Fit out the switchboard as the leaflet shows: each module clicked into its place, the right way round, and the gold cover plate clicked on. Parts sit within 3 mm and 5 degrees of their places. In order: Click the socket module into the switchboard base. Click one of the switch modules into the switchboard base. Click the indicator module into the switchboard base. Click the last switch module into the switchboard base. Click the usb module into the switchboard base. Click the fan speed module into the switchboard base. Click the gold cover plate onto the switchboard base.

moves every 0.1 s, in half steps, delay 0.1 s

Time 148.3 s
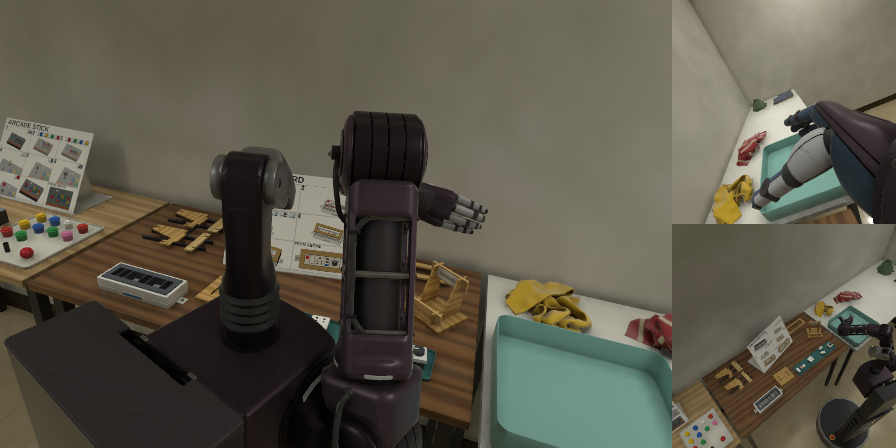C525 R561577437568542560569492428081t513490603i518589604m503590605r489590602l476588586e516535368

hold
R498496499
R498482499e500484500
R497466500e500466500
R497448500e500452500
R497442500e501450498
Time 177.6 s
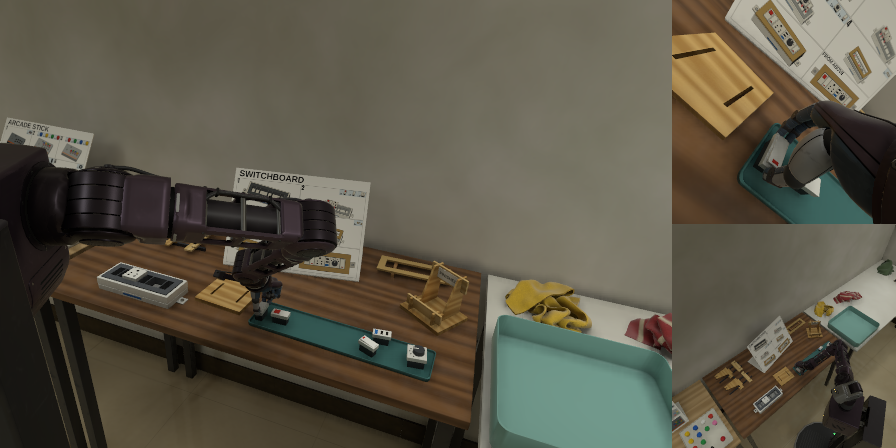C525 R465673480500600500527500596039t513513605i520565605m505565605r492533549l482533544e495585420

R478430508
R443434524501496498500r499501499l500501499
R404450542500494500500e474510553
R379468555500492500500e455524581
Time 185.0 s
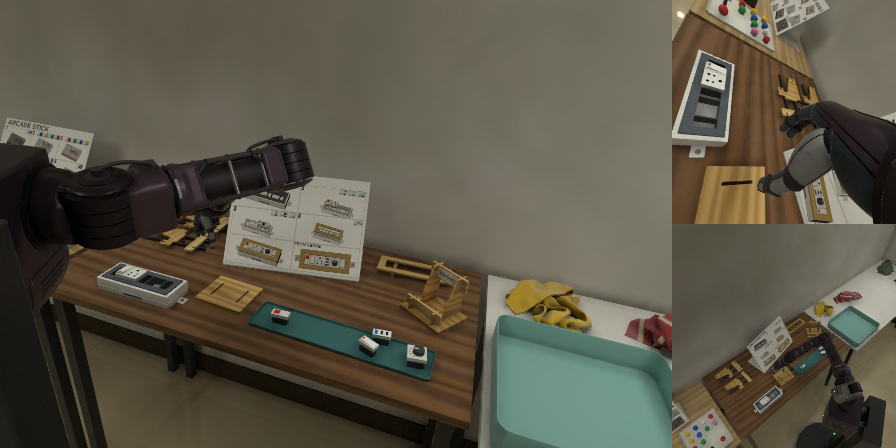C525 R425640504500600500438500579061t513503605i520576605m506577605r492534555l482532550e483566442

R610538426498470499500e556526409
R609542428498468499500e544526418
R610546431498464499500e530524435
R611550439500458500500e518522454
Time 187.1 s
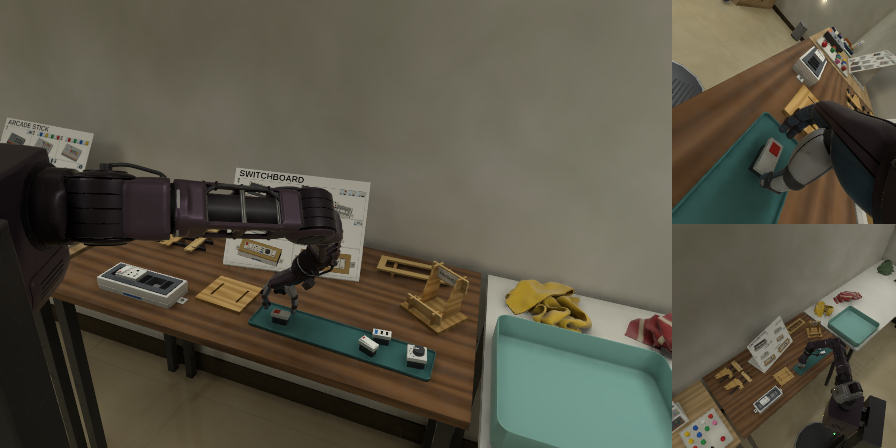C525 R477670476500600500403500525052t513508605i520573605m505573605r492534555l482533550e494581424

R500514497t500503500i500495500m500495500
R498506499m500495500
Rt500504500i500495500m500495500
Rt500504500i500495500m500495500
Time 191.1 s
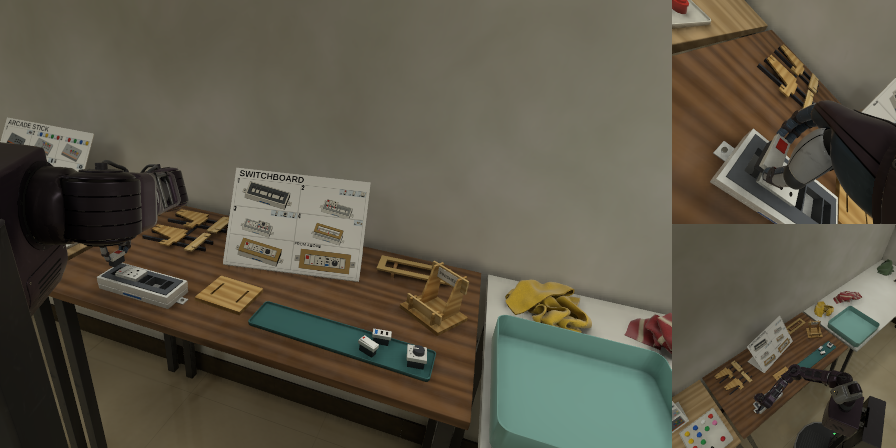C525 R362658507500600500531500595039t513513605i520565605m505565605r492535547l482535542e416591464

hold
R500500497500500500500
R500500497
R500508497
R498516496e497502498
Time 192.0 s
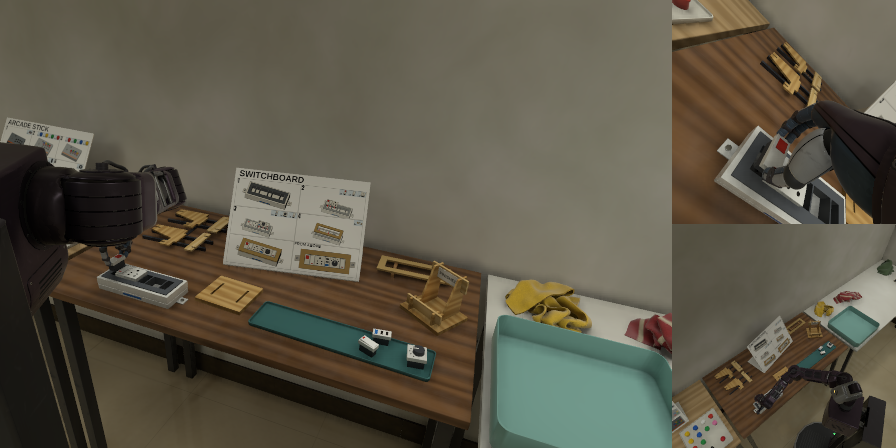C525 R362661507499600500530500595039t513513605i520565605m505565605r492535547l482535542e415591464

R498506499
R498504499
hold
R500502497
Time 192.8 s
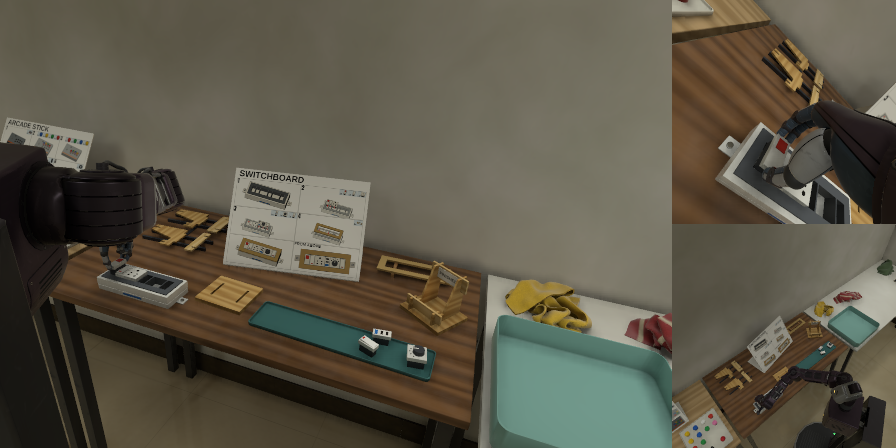C525 R362664507500600500531500595039t513513605i520565605m505565605r492535547l482535542e414592463

hold
R500506497
R500514497
R500522497
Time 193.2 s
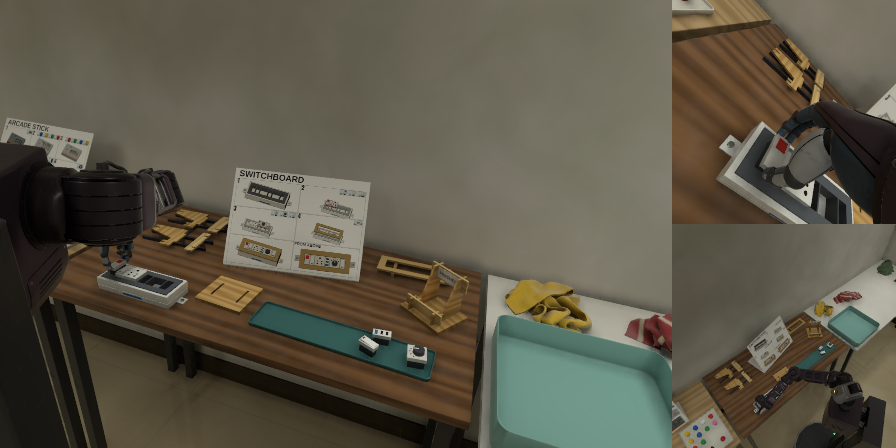C525 R362665507500600500530500595039t513513605i520565605m505565605r492535547l482535542e414593463

R500524497
R500526497t501525494m500488497r499501500
R498522499
R500524497
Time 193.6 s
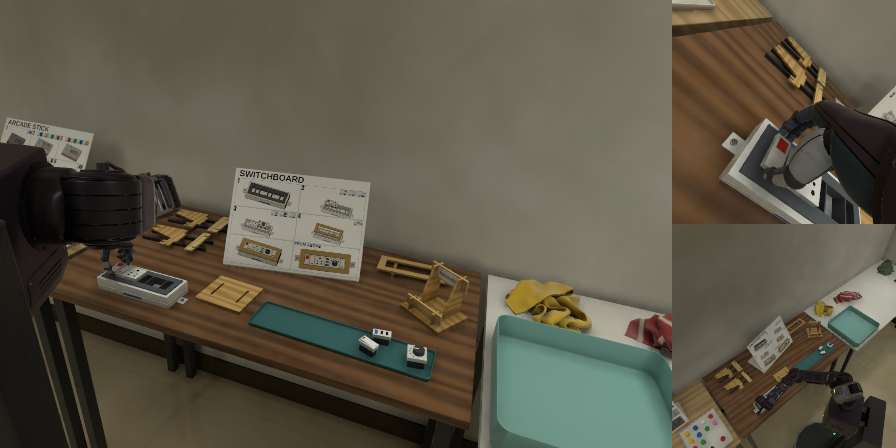C525 R362668507499600500531500595039t512513604i520565605m505565605r491536547l482535542e412595462

R500524497
hold
R500518497
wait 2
R500510497t501513498i500494499m500494499
R500502497t500499500i500499500m500499500
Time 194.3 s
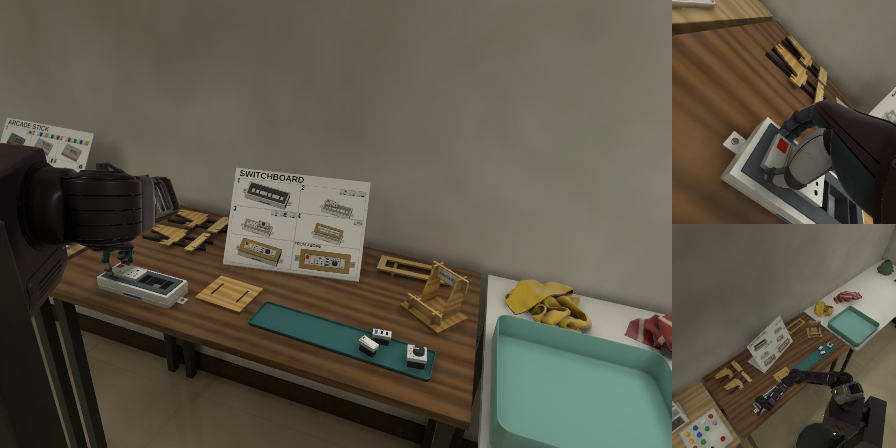C525 R362669507499600501531500595039t512513604i520565605m505565605r491536547l481535542e412596461

R500498497t500498500i500502500m500502500
R500496497t500496500i500504500m500504500
R498494496t500491500i500510500m500510500r500500501l500500501
R500490497i500508500m500508500r501497503l501498504
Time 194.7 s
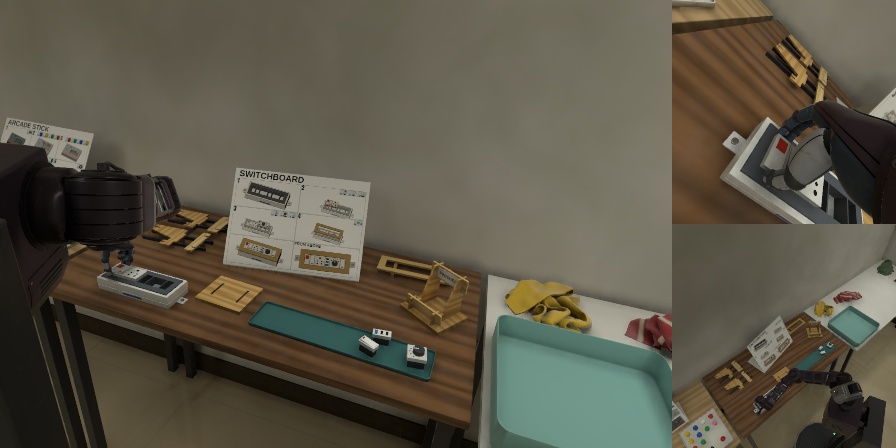C525 R362669507500600500531500595045t512510604i520567605m505567605r491536547l481535542e413596462

R498480499t501496500r500499504l500499503
R504470498i500501500m500501500r500499503l501499505
R527460498500498500500r500501504e538468517
R556458496500496500500l501499503e568460520
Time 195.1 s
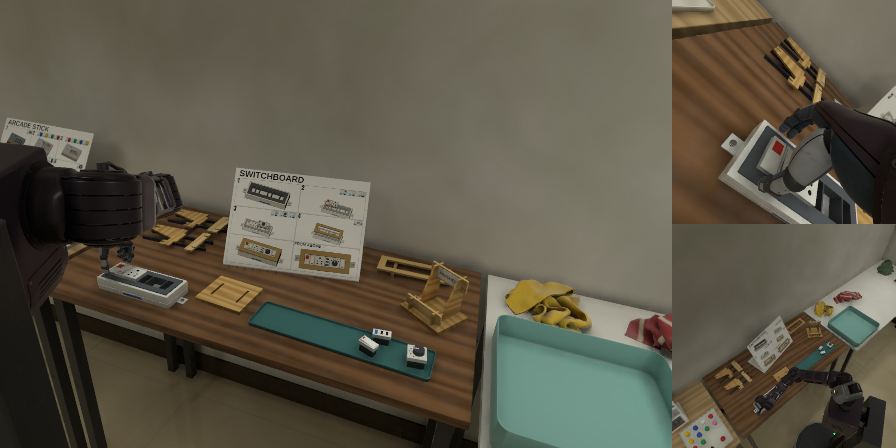C525 R362666507499600500530500595059t512503604i520575605m505575605r491534551l482533546e414594462

R593466494r500500502e594448520
R621478490t500499500i500501500m500501500r500500501l500500501e614450510
R638490486500504500500r500500501e620460499
R642494481500508500500r500500501e622474486
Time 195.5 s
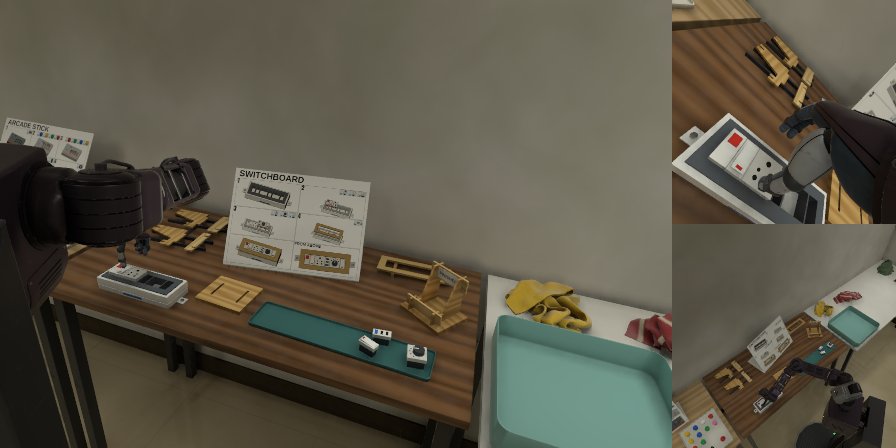C525 R377659507499600500529500596060t513503604i520575605m505575605r492535554l482533549e430585466

R642498476498514499500e621480475
R641496475498520499500r500499501e615486466
R639498474498522499500e605488460
R639500471498524499500e602486453
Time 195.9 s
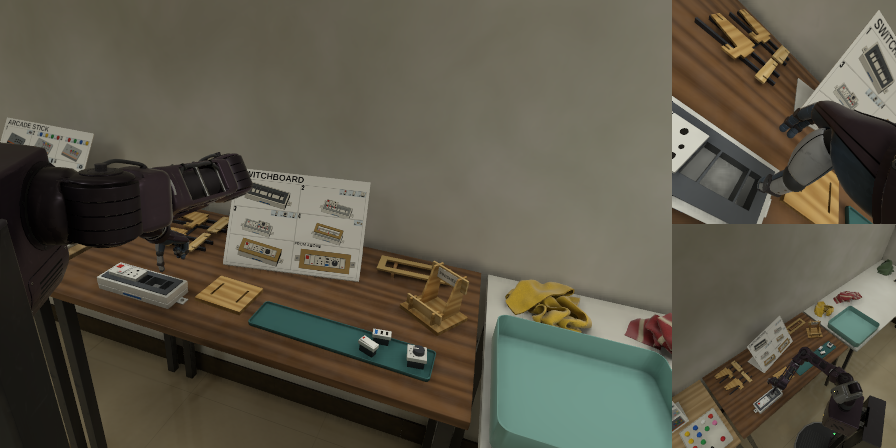C525 R404659503499600500536500593061t513503604i520576605m505576605r492534555l482533550e452581462

R637500470498526499500e597486446
R637498467500530500500e591488442
R635498466500534500500e583486438
R634500465501538498500e573488438
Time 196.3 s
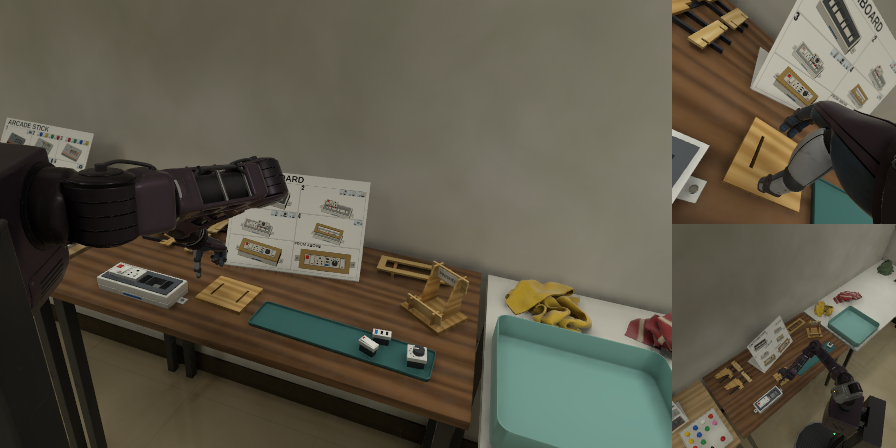C525 R427659499499600500549500587061t513503604i520576605m505576605r492534555l482533550e471579452

R632500461498542499500
R630500457498544499500
R627498454498548499500
R627498454501550498500
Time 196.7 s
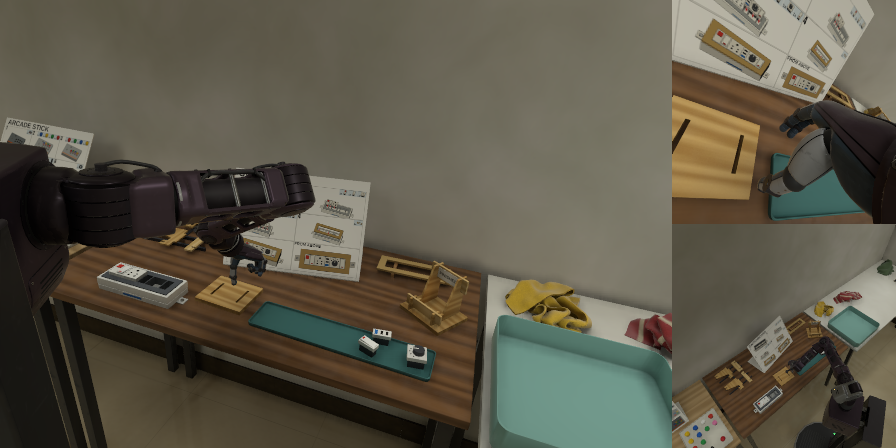C525 R456659491499600500572501569061t513503604i520576605m505576605r492534555l482533550e484577440

R626498451501554498500
R622500450498556499500e533488447
R619500448498558499500
R616500448498558499500
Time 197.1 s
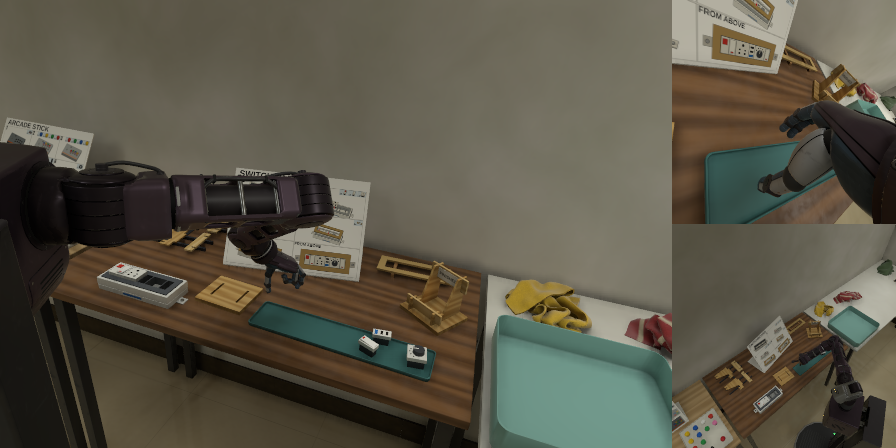C525 R478659483499600501589500545061t513503604i520576605m505576605r492534555l482533550e493575428

R616500446501560498500
R613500446501562498500
R611500442498566499500
R607500441498566499500
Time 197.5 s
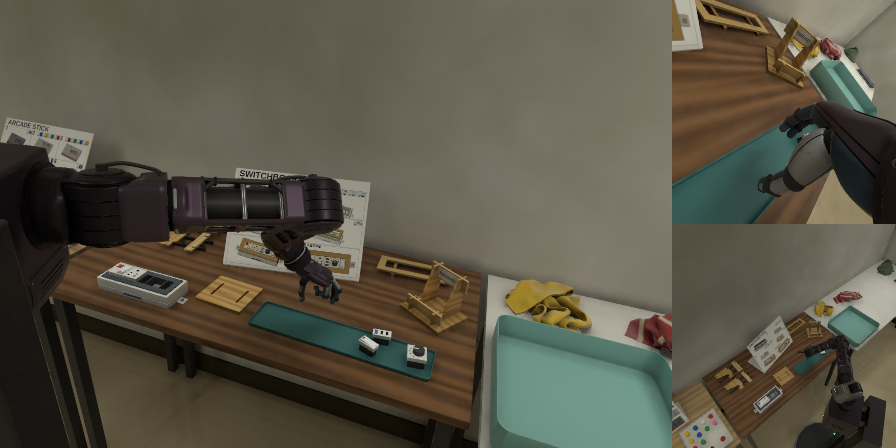C525 R503659472500600501600500503061t513503604i520576605m505576605r492534555l482533550e497574420

R601502439498568499500
R592504440498568499500
R577506443500564500500
R562508452501556498500
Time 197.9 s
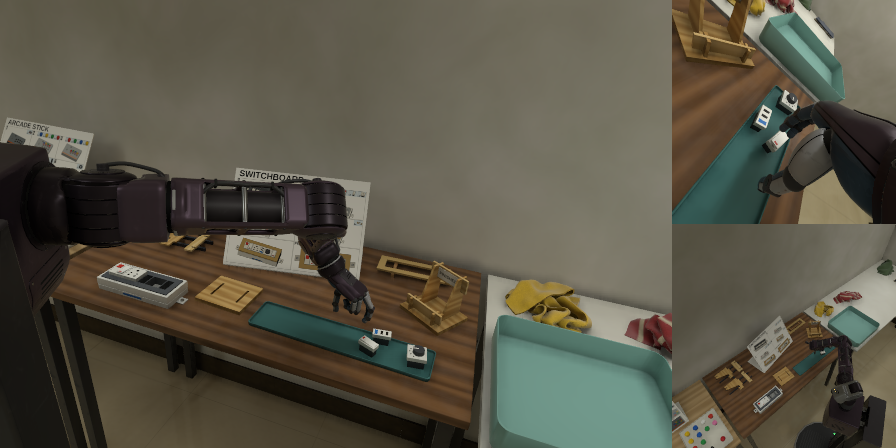C525 R522660461499600500592500460061t513503604i520576605m505576605r492534555l482533550e498575416

R541512466500538497500
R523514480498522499500
R507512491
R500506497500504500500
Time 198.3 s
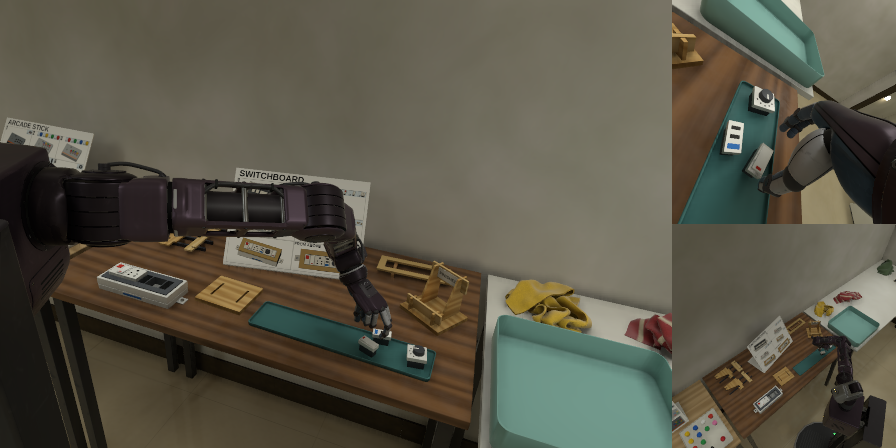C525 R532662454500600500577500436061t513503604i520576605m505576605r492534555l482533550e497576418

R498500499
hold
hold
R496514499500498500500t500503500i500499500m500498500
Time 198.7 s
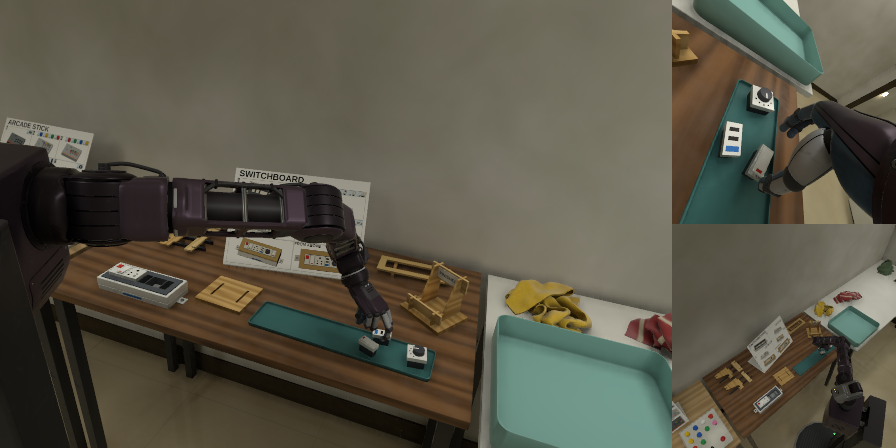C525 R532663454500600500575500434061t513503604i520576605m505576605r492534555l482533550e497577418

R497528498500496500500t500509500i500496500m500496500r500500499l500500499e491508518
R497540498t500504500i500498500m500498500r500500499l501500500
R498536499500496500500t500498500i500501500m500501500r500500501l500500501
R496532499i500501500r500500501l500500501
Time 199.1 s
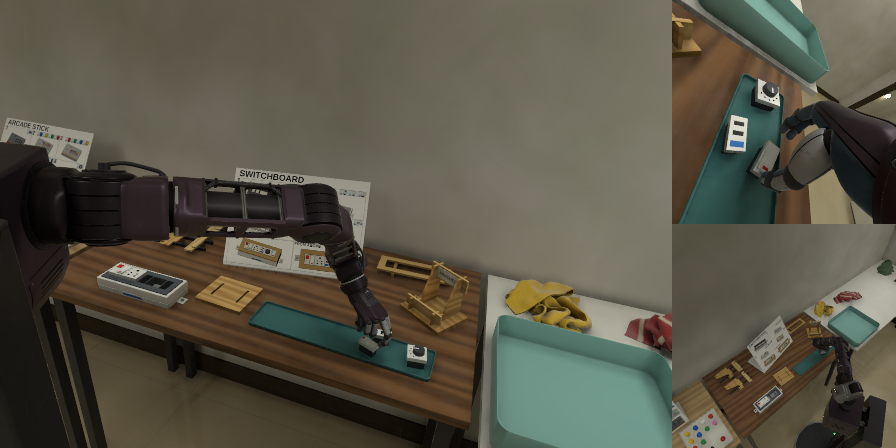C525 R532668453500600500577500436053t513508605i520573605m505573605r492534555l482533550e496578421

R497522498m500501500
R498512499
R498504499
hold
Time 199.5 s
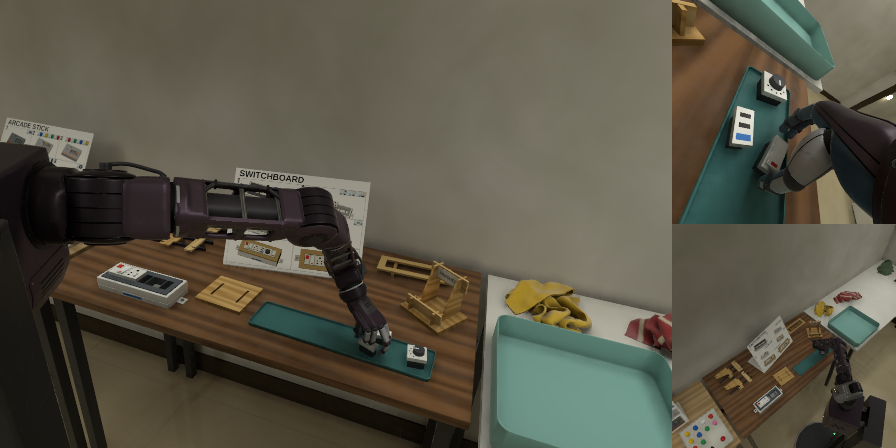C525 R532672453500600500577500437058t513504605i520574605m505575605r492534556l482533550e494581423

Rt500505500i500495500m500495500
hold
R497500500i500495500m500495500
Rt500504500i500495500m500495500
Rt500504500i500495500m500495500
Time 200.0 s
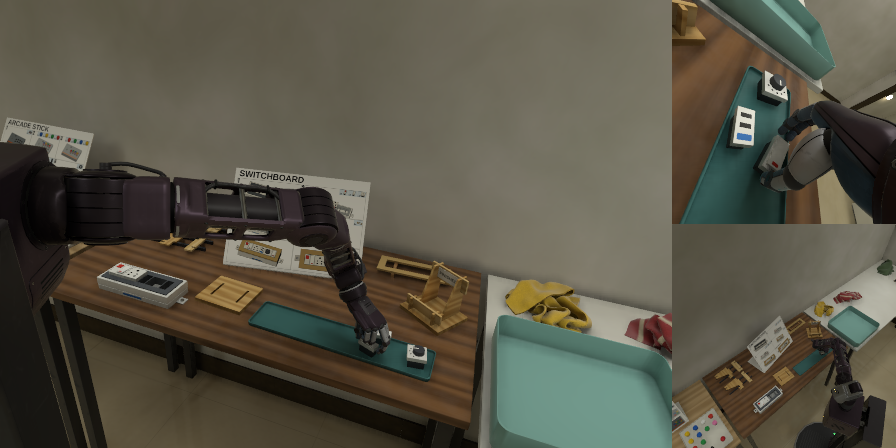C525 R532672453500600500577500437049t513509605i520570605m505570605r492534556l482533550e494581423

Rt500504500i500495500m500495500
Rt500499500i500498500m500495500
Rt500505500i500498500m500498500
Rt501515498i499494499m500495498r500500498l500500498
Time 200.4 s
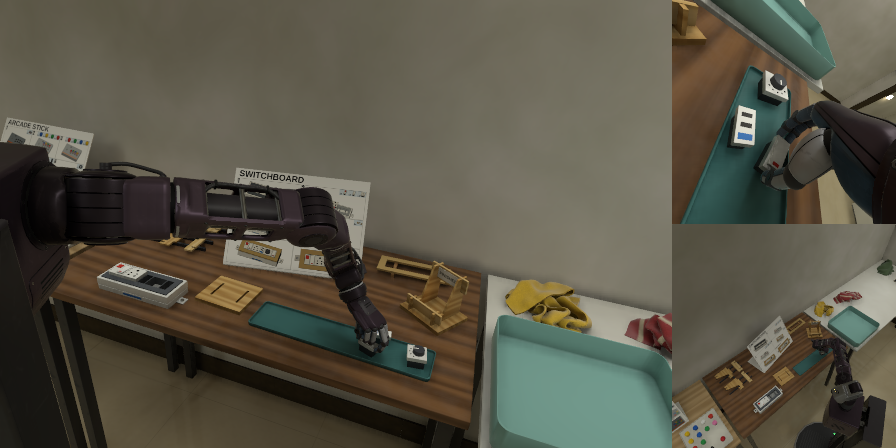C525 R532673453500600500577500437043t513509605i520565605m505565606r492534556l482533550e494581424

Rt502525495i499490498m500492497l501500498
Rt502525495i499489498m500490497r500500497l501500498
Rt502525494i499487498m499487497l501500498
Rr500500498
Rr500500498l500500498
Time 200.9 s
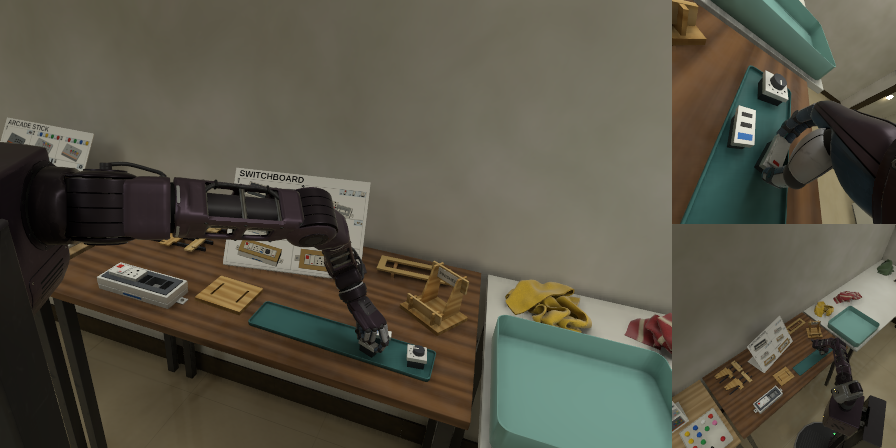C525 R532673453500600500577500437040t513513605i520565605m506565605r492534553l483533548e494581424

Rt501525494i499486497r500500498l500500498
hold
Rr500500498l500500498
hold
